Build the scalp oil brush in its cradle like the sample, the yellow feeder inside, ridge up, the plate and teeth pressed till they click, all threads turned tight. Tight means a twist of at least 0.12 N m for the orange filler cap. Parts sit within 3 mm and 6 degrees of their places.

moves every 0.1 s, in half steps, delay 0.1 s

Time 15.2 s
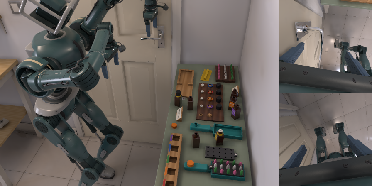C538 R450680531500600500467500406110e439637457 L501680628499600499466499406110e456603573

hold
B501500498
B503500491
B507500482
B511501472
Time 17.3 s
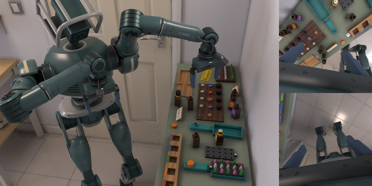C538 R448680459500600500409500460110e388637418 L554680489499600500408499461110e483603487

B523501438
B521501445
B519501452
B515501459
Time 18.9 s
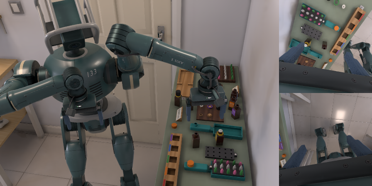C538 R434680439500600500401500486110e363637415 L545681441499600500400499501110e476601454

L517552550500564500460e546476532
L516556551501566498460e551480535
L516556551501566498460e555482537
L516554551500566500460e562486541
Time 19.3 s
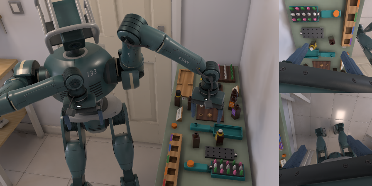C538 R434681439500600500401500486110e363637415 L549692451499600500412499547084e485597461

L516554551500566500465e565490543
L516554551501566498500e567494544
L516554551501566498500e569500548
L516554551501566498500e571506549
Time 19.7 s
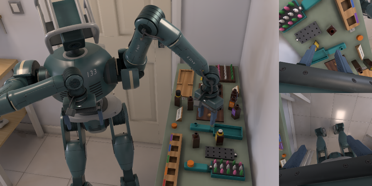C538 R434680439500600500401500486110e363637415 L552704462500600500446500584048e500594470

L518556552501566498500e570512551
L516554551500566500500
L515552549500564500500
L515550549501560498500
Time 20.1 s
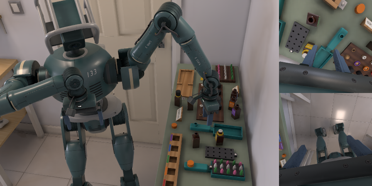C538 R434680439500600500401500486110e363637415 L556717474500600499499501600044e519598484

L511544539503548499500
L508532526502532501500
L505514512500516500500
hold
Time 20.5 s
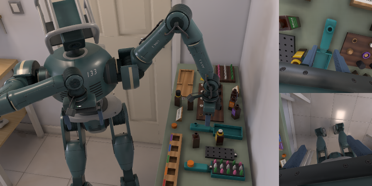C538 R434680439500600500401500486110e363637415 L558724480499600500525500597044e526602489

L500500500
hold
L498502499
L497514498
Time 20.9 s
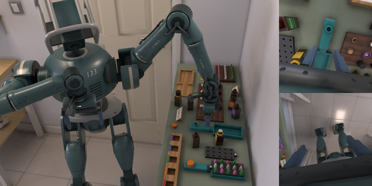C538 R434680439500600500401500486110e363637415 L558725480500600500526500597044e527602490

L496530495501500498500
L496544495
L497548498
L500540500500498500500
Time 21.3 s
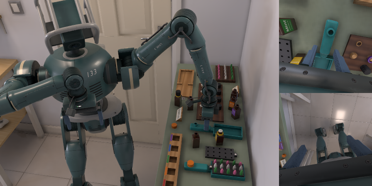C538 R434680439500600500401500486110e363637415 L557733480500600500526500597044e532608487

L500530500
L500516500
hold
hold
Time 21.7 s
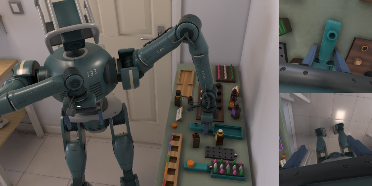C538 R434680439500600500401500486110e363637415 L557737480500600500525500597044e535611486

L500500500500500500476
hold
hold
hold
hold
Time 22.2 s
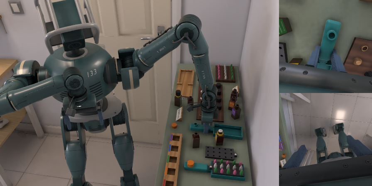C538 R434680439500600500401500486110e363637415 L557737480500600500525500597029e535611486

hold
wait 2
L498488499
L498472499
L499444502
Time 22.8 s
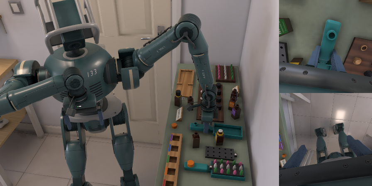C538 R434680439500600500401500486110e363637415 L557735479500600500525500597029e534610486

L500422507500496500500
L496416530500484500500
L491426555500472500500e439452517
L487448576500460500500e451466504
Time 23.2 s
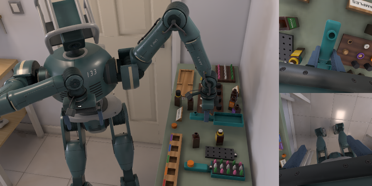C538 R434680439500600500401500486110e363637415 L556720484500600500517500599029e524600490

L486470587500454500500e470482496
L485486591500452500500e487494495
L485492596502450501500e499502490
L485492596503450499500e507508488
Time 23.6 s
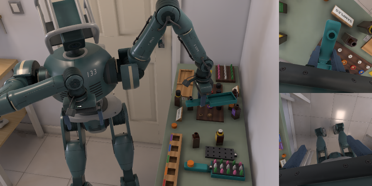C538 R434680439500600500401500486110e363637415 L553713505500600500477500597029e516595490

L482492596503450499500e517512487
L482492596500450500500e528520484
L483494595500452500500e538530483
L485496596503452499500e549540485
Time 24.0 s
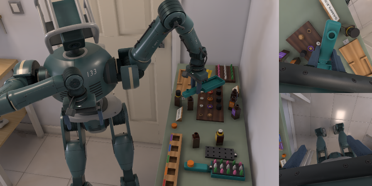C538 R434680439500600500401500486110e363637415 L550712524500600499446500584029e520597488

L485498596502450501500e560550489
L485504596500450500500e570564500
L484512593500452500500e570568519
L482524592503452499500e572576536
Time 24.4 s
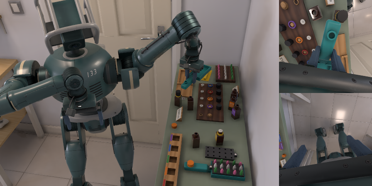C538 R434680439500600500401500486110e363637415 L547712544500600500419500559029e532608487

L485538589503454499500e569586544
L486552578500458500500e559588554
L488560567500464500500e548588552
L492558542501478498500e534572537
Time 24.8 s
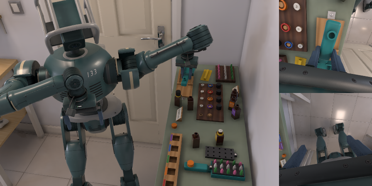C538 R434681439500600500401500486110e363637415 L544722562500600500404500528029e547626496

L496546519503490499500
L498526503
L500508500500500500500
hold
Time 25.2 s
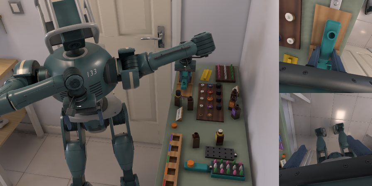C538 R434680439500600500401500486110e363637415 L543730567500600501402500521029e552637502

hold
L497502482501500494500
L494506466504498489500
L496510472
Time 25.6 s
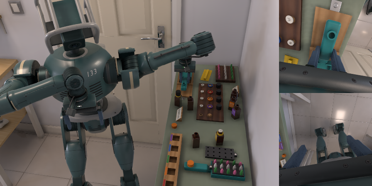C538 R434680439500600500401500486110e363637415 L543731564503600501402503520029e552636502

L499510490
L500510500500500500500
L499508502
L497506498
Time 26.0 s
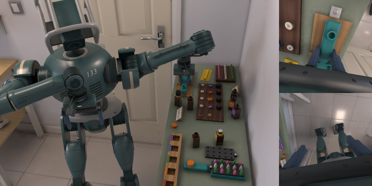C538 R434680439500600500401500486110e363637415 L543733562505600502402505520029e551634501

L495504497
L498504499501500503500
L500506500500500507500
L500510500497500510500
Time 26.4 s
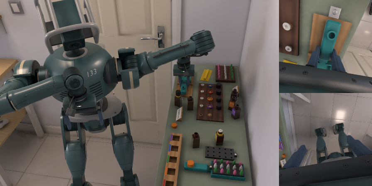C538 R434680439500600500401500486110e363637415 L542733562504600503402503520029e551634501

L502514501493500508500
L500516500
L500516500495500504500
hold
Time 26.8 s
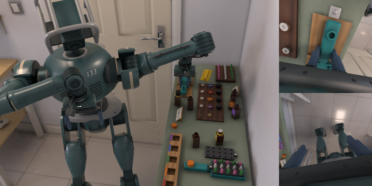C538 R434681439500600500401500486110e363637415 L542735562500600500402500520029e552636502

hold
L500500500500500500510
L500500500500500500509
hold
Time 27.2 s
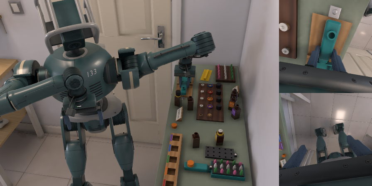C538 R434680439500600500401500486110e363637415 L542735562499600500402499520039e552636502

hold
L500498500
L502482501
L505464503
L518446513500502500500
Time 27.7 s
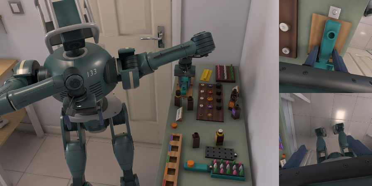C538 R434680439500600500401500486110e363637415 L542734562499600500402499520038e552635501

L536440529500506500500
L559460549500510500500
L576486564500512500490
L582500570500512500500
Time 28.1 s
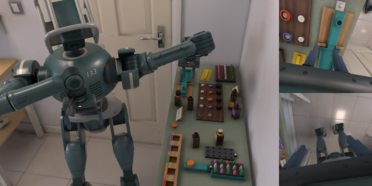C538 R434680439500600500401500486110e363637415 L550723568500600500403500524038e552635500

L585500569500512500500
L585500569500512500500
L579502566499512497500
L564506552499510497500
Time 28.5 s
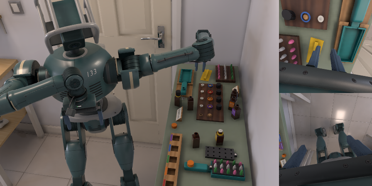C538 R434680439500600500401500486110e363637415 L571723585499600500406499534028e555656515

L544508536500508500500
L524504519
L508502507
hold
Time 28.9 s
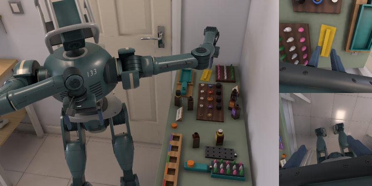C538 R434680439500600500401500486110e363637415 L579724592499600500408499538028e554665521

hold
L500516500499500497500
L499534497
L499548497499498497500
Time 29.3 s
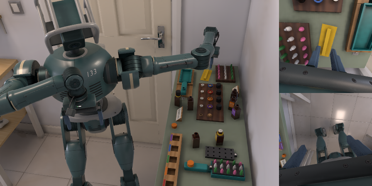C538 R434680439500600500401500486110e363637415 L579726592500600500407500538028e554666521

L498552499
L498546499
L500532500
L500516500
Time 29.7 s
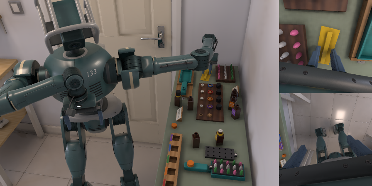C538 R434680439500600500401500486110e363637415 L579735591501600500407501537028e554667522

hold
hold
L500500500500500500481
hold
hold
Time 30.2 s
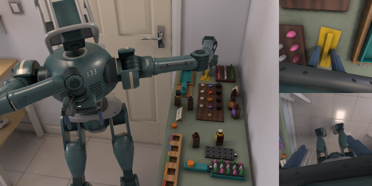C538 R434680439500600500401500486110e363637415 L579737591501600500407501537028e554668522

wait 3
L500500500500500500497
hold
hold
L500488500
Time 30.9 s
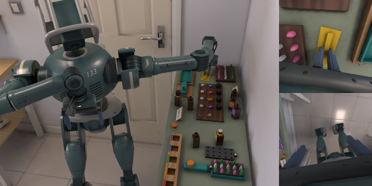C538 R434680439500600500401500486110e363637415 L579738591501600500407501537011e554668522

L500472500
L496448500
L485432498502498501500
L458442492502492501500
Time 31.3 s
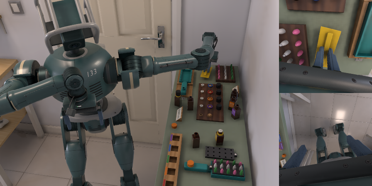C538 R434680439500600500401500486110e363637415 L578729591501600500407501537011e554666521

L432462485499488502500
L415484482499486502500
L411496482501486503500
L412506480501486503500
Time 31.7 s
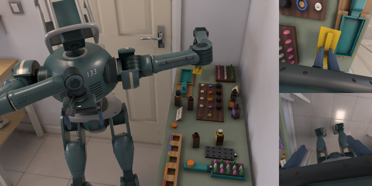C538 R434680439500600500401500486110e363637415 L562722588500600500404500528011e555656515

L420512482499486502500
L446524489499490502500
L474532496
L492524498
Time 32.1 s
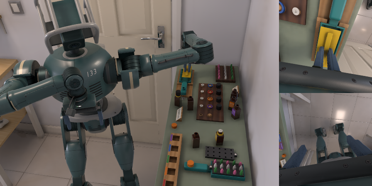C538 R434680439500600500401500486110e363637415 L548726585499600500402499520011e555652512

hold
hold
hold
L498500503506500490500
L497500505509498482500
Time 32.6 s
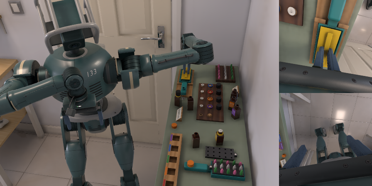C538 R434680439500600500401500486110e363637415 L548728585499600500402499521011e555652513

L497504501505498487500
L500510500503500495500
L502514501
L500512500
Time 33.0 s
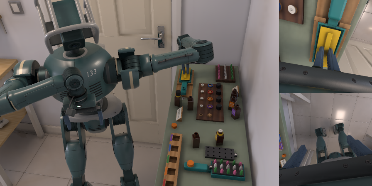C538 R434680439500600500401500486110e363637415 L547730585508600505402507520011e555651512

L497506498
L497504498
L498508499497500505500
L500514500495500509500
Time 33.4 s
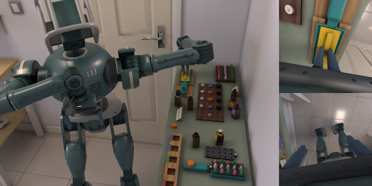C538 R434680439500600500401500486110e363637415 L547731585508600505402507520011e555652512

L502518501494500510500
L502520501494500510500
L502514501496500507500
L500504500
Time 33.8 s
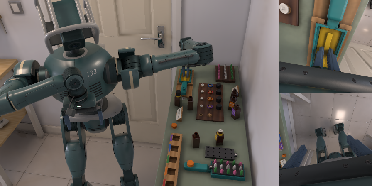C538 R434680439500600500401500486110e363637415 L547735585500600500402500520011e555655514

hold
hold
L500504500500500500509
hold
hold
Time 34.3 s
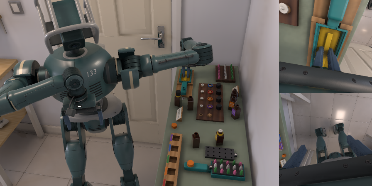C538 R434680439500600500401500486110e363637415 L547735585500600500402500520017e555655514

hold
L501494498
L501478498
L502454489500496500500
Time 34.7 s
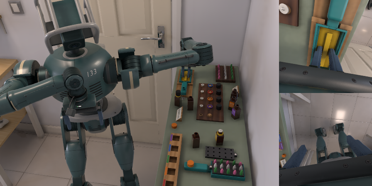C538 R434680439500600500401500486110e363637415 L547733585500600500402500520020e555654514

L504438470500490500500
L509444442500482500500
L512464417500474500500
L517480401498468499540
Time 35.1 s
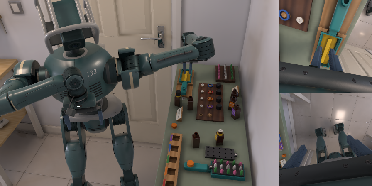C538 R434680439500600500401500486110e363637415 L549723576500600500401500510020e554644507

L516486398498468499540
L516488395500466500539
L515488397500468500500
L516486398498468499500
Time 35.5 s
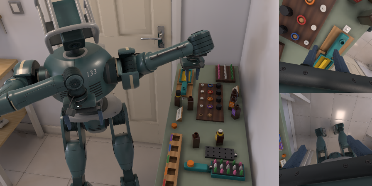C538 R434680439500600500401500486110e363637415 L552719550500600500402500483051e545626486

L516486398498466499500
L517488394497466501500
L516490395497468501500
L517492396498468499500
